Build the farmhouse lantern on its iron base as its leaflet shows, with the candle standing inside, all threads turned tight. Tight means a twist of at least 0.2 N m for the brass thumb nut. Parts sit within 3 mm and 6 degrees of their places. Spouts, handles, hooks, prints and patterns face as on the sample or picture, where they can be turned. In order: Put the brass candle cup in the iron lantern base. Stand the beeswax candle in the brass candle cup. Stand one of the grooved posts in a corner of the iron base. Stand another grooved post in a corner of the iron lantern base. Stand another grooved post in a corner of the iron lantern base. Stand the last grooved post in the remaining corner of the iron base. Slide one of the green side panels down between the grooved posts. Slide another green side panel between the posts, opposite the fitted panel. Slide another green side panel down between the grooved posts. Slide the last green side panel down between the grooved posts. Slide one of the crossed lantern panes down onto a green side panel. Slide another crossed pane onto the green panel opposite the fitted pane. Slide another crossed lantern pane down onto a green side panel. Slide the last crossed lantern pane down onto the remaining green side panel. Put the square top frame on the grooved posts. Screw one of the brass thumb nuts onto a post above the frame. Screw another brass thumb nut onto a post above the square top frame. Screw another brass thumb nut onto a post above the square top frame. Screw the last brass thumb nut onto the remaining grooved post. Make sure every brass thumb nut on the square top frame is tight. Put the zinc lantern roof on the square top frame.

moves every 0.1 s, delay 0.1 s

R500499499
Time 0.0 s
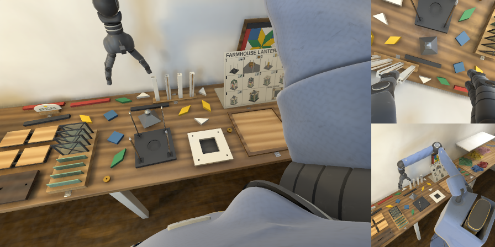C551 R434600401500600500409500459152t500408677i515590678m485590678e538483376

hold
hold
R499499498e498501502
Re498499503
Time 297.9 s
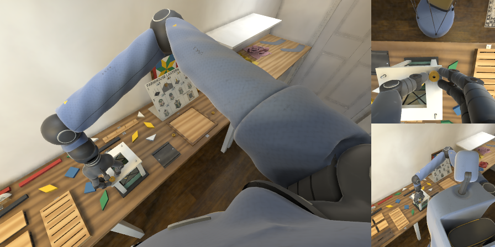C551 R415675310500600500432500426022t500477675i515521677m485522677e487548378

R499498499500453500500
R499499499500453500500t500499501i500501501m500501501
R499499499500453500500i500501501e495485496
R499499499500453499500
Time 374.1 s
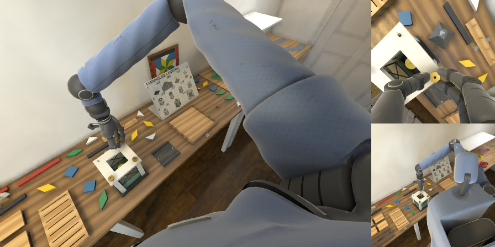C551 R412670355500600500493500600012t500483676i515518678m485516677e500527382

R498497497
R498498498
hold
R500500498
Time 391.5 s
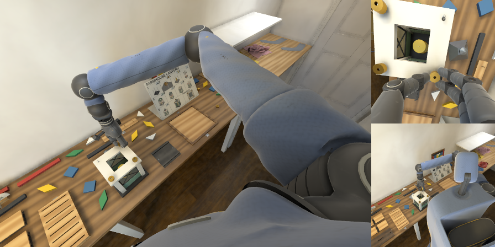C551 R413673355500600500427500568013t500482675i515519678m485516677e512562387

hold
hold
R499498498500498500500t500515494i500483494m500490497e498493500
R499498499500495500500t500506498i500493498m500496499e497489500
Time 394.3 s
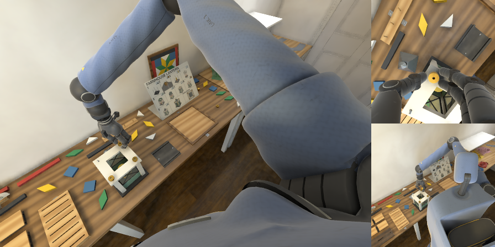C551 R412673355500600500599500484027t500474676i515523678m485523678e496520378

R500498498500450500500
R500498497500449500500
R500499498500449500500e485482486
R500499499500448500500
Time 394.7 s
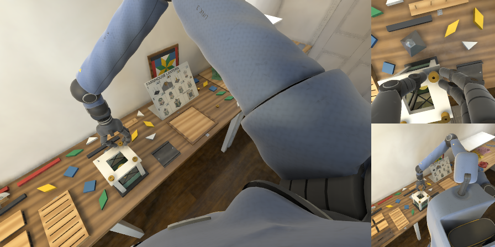C551 R412673355500600500582500557027t500474676i515523678m485523678e490511373

R500498498500448499500
R501498498500449500500
R501499499500449500500e484484483
R501499499500449500500
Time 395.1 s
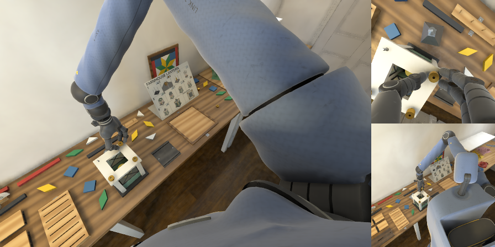C551 R413673355500600500527500596027t500474676i515523678m485523678e483502366

R500498499500457500500
R500498499500477500500
R499499499500493500500
hold
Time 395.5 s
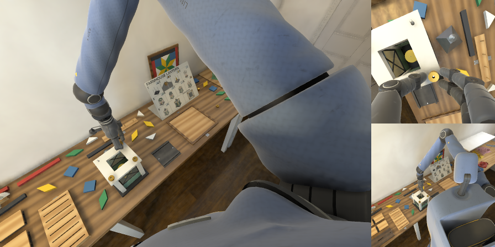C551 R413672355500600500460499591027t500474676i515523678m485523678e478496360

hold
R500499497500501500500t500504500i500495500m500495500
R500499496500502500500e505509508
R500499497500503499500t500504500i500495500m500495500e508512512
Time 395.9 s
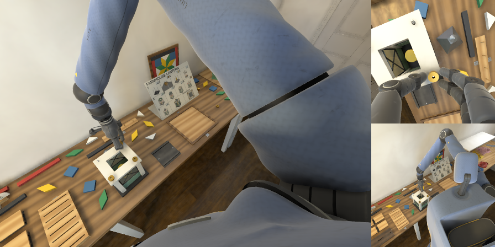C551 R413673355500600500459500591025t500475676i515523678m485523678e478496359

R499499498500505500500t500504500i500496500m500496500e508512511
R499500498500516500500t500502499i500498499m500498499e515521519
R499500498500528500500t500508497i500493497m500493497e521529525
R499500499500539500500t500513494i500489495m500488495
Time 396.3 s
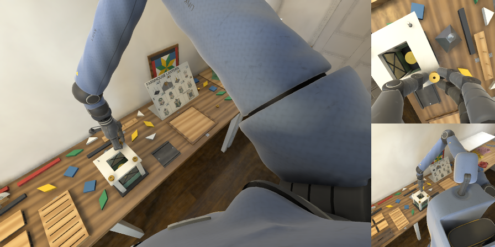C551 R413673354500600500471500596016t500480676i515518678m485519678e483502366

R499499499500547500500t500517492i500486494m500485494
R499499498501550500500t500517493
R499499498501551500500t500519492i500485495m500485495
R499498499500551500500
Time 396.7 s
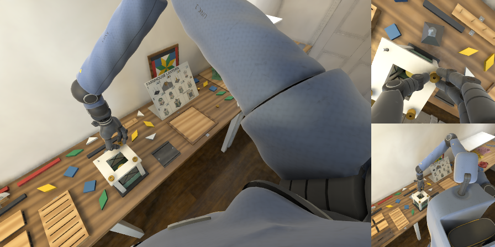C551 R412673354500600500537500593012t500482675i515516677m485516677e491512374

R499498499500551500500t500518492m500485494e511522511
R499499499500550500500t500517493i500486495m500486495
R499499499500550500500t500516493i500488495m500488495
R500499499500551500500t500514495i500489496m500489496e510522509
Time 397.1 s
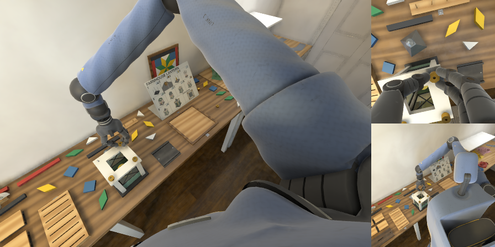C551 R412673355500600500591500540011t500482675i515515677m485516677e496521379

R500499499500551500500t500513495i500490496m500490496
R500499499501551500500t500513495i500491497m500491497
R500499499501550500500t500512495i500492497m500492497
R500499499500549500500e508521506
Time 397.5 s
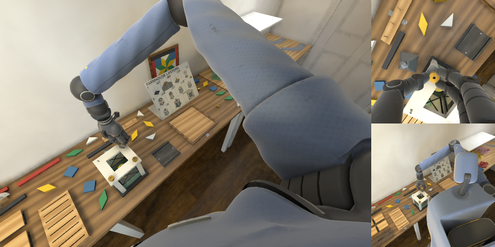C551 R412673355500600500593500465012t500481676i515515677m485516677e501530383

R500499499500548500500
R500499499500545500500t500511495i500493497m500492497e504516503
R501499499500543500500e502507501
R501499499500543500500
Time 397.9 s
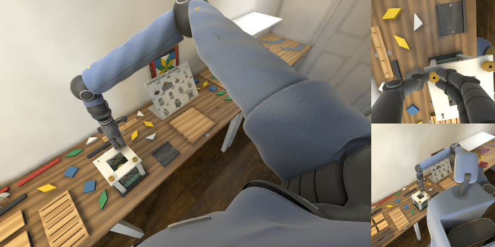C551 R412673355500600500546500411012t500481676i515515677m485516678e504539385

R501499498500545500500t500512495i500492497m500491497
R501499498500547500500t500514494i500491496m500490496e506517503
R501499498501548500500i500490496
R501499498501549499500
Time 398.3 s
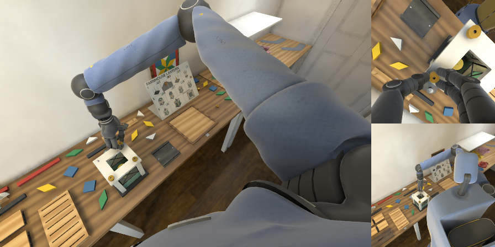C551 R413672356499600500480499402012t500481675i515515677m485516678e507543386

R501499497500549500500m500489496
R501499497500548500500t500514494
R501499497500548500500
R501499497500549500500e502512501
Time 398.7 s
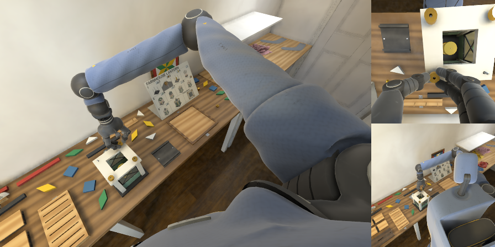C551 R413672355500600500419500442012t500482675i515515677m485516678e510551387

R500499497500549500500
R500499496500548499500
R500499497500548499500
R500499497501548500500e500514499
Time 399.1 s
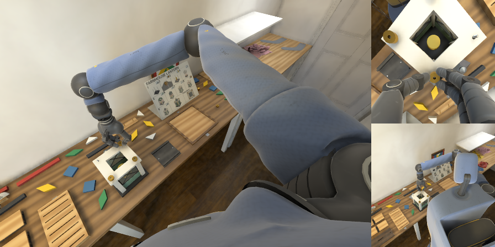C551 R413672355500600500401500512012t500482675i515516677m485517678e512557388

R500499497501549500500
R499499497500547500500
R500499497500530500500e499508499
hold
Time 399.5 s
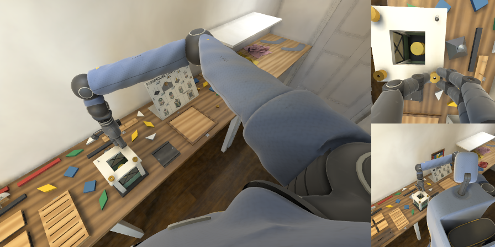C551 R413673354500600500434500575012t500482675i515516677m485517678e513565387

hold
R500499498500500500500
hold
Rt500510496i500491497m500490496
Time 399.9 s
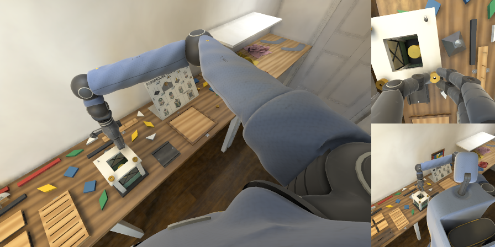C551 R413673354500600500442499581012t500482675i515516677m485517678e512565387

R500498499500498499500t500504499i500496499m500496499e498495500
R500498499500495499500t500499500i500501500m500501500e496488500
R500498500500484500500t500498500i500502500m500502500
R500498500500472500500t500497500i500503500m500503500
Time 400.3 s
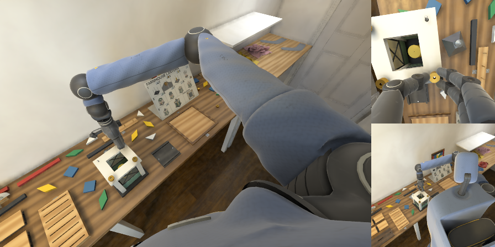C551 R413673354500600500440500580014t500481676i515517678m485517678e511562387

R500499500499462500500t500497500i500503500m500504500e497490500
R500499499499456500500
R500498499500454500500t500500499i500501499
R500498499500453500500e496485500
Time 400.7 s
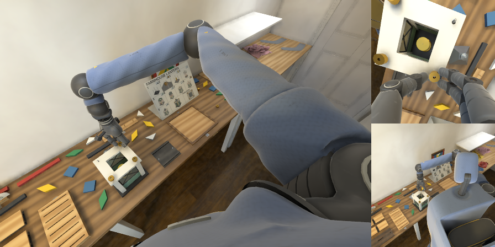C551 R413673355500600500407500537021t500477676i515521678m485521678e511557388

R499499500500453500500t500501500i500502500m500502500
R499499500500453500500t500498501
R499498500500453500500e495484498
R499498500500452500500t500497501i500501500
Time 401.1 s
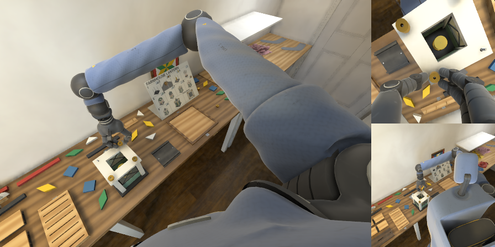C551 R413672355500600500406500467023t500478675i515522678m485523678e509550387

R499499499500451500500
R499499499500451500500e494484497
R499498499500451500500
R498498499500451500500
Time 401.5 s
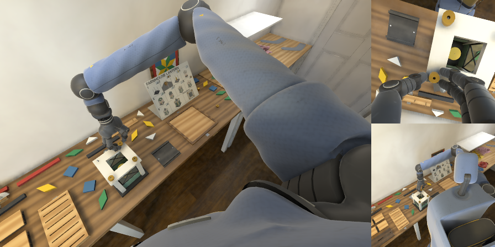C551 R413672356500600500445500417026t500475676i515523678m485524678e507542386

R498499498500451500500e490484495
R498499499500451500500
R499499499500451500500
R499499498500451500500e491482494
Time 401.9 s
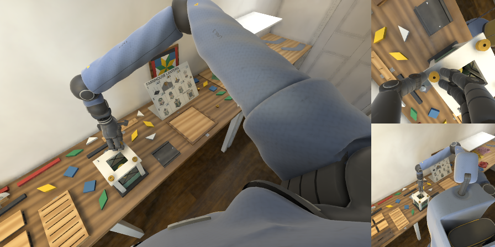C551 R412673356500600500526500403026t500475676i515523678m485524678e503535384

R499498498500451500500
R499498498500451500500
R499499497500451500500e490480492
R499498498500451500500
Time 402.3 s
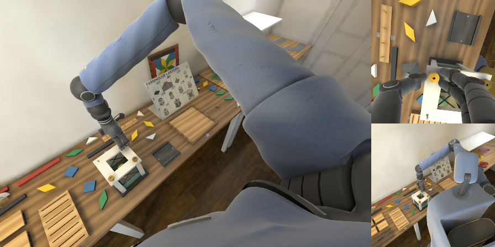C551 R412673355500600500585500447026t500475676i515523678m485524678e499526381

R499498498500451500500
R499499498500451500500
R500499498500450500500e488480489
R500498498500449500500
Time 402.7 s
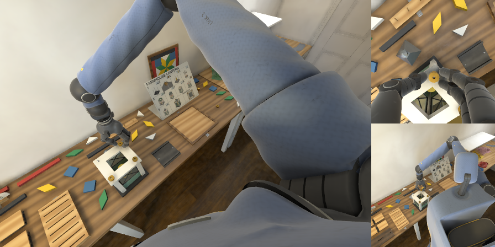C551 R412673355500600500598500519026t500475676i515523678m485524678e494517377

R500498497500449500500
R501499498500449500500
R500498498500448500500e485482485
R500498498500448500500
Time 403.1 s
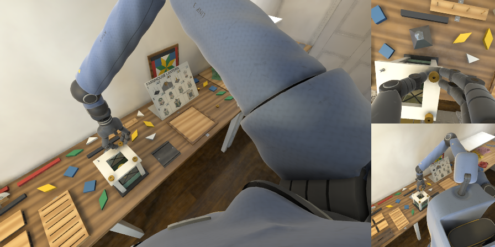C551 R412673355500600500556500583026t500475676i515523678m485524678e488508371

R500498499500449500500
R501499500500449499500e482484482
R501499499500455499500
R500498499500474500500
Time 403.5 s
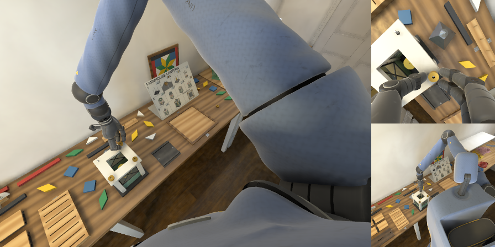C551 R413673355500600500481500598026t500475676i515523678m485524678e481499363

R500499499
hold
hold
R500499497500501500500t500504500i500496500m500495500e502506504
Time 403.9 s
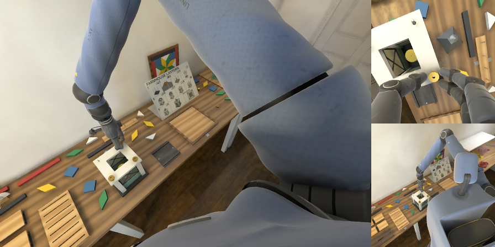C551 R413673355500600500459500591026t500475676i515523678m485524678e479497361

R500500496500502500500e506509508
R500500497500503500500t500504500m500495500e507511510
R500499498500505500500t500504500i500496500m500496500e508512511
R499499498500516500500t500505498i500496499m500495498e509514512
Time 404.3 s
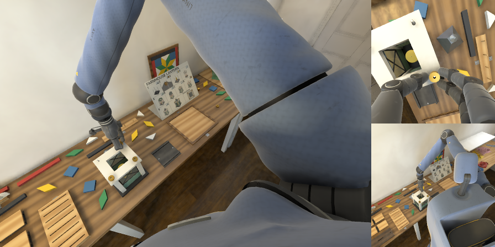C551 R413673354500600500461500592019t500479676i515521678m485519678e481499363

R499499498500528500500t500513494i500489496m500489495e505510507
R499499498500539500500t500521490i500484493m500483492
R498499498500547500500t500521490i500483493m500483493e510517513
R498498499500550500500t500522490i500481493m500482493
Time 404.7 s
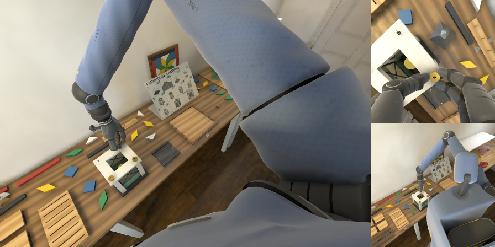C551 R413673354500600500500500600013t500482675i515519677m485517677e485503367

R498498500501551500500
R498498500501551500500
R499498500500551500500i500483493m500483493
R499498500500550500500t500521491i500484494m500484494e512521512
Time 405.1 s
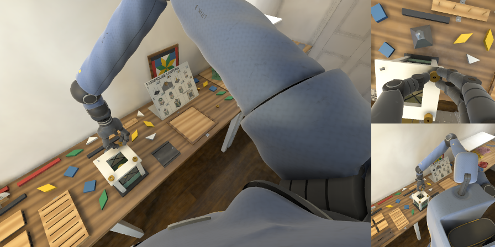C551 R412673354500600500570500572012t500482675i515517677m485516677e491512374

R499498500500550500500
R500498500500551500500t500520491i500486494m500486494
R500499500501551500500t500518492i500486495m500486495e511522510
R501499500501551500500t500517492i500487495m500487495
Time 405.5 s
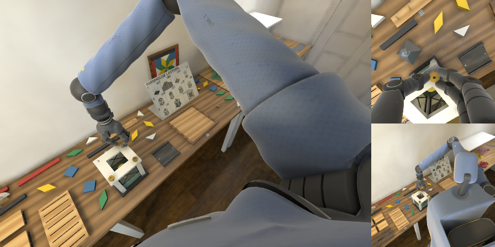C551 R412673355500600500599500513012t500482675i515517677m485516677e497522379

R501498500500550500500i500488495m500488495e510521508
R501499500500549500500t500517493
R501499500500548500500i500489496
R502499499500548500500e509519506
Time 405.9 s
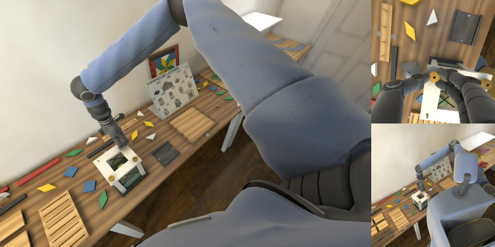C551 R412673355500600500574500433013t500482675i515517677m485516677e502530383

R502499499500549499500
R502499498500549499500
R502499498501548500500e507518504
R502499498501548500500
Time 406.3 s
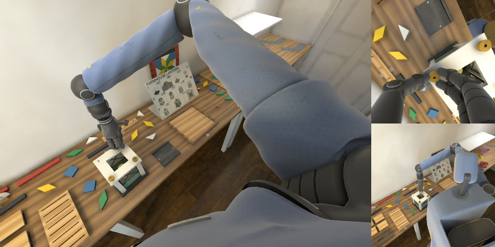C551 R412673356500600499518500402013t500482675i515517677m485516677e506539385

R502499497500548499500t500515493
R502499497500548499500e505517503
R502499497500549500500t500515494
R502499496501549500500
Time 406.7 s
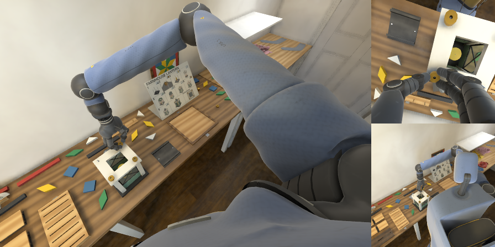C551 R413673356500600500440500420012t500482675i515517677m485517677e508546387

R501499496501548500500
R501499496500548500500e503515501
R500499496500548500500e501514500
R500499496500548499500e502515500
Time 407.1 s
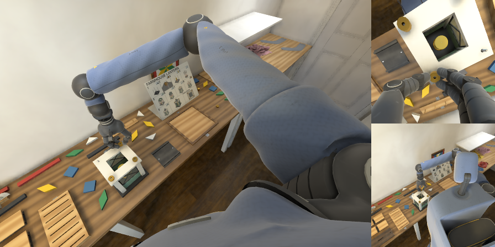C551 R414673355499600500404500473012t500483675i515518677m485517677e511554388

R500499496500548500500t500513494m500488495e502516500
R499499496500549500500e503516500
R499499496500549500500e500515499
R499498496500541500500e499511499
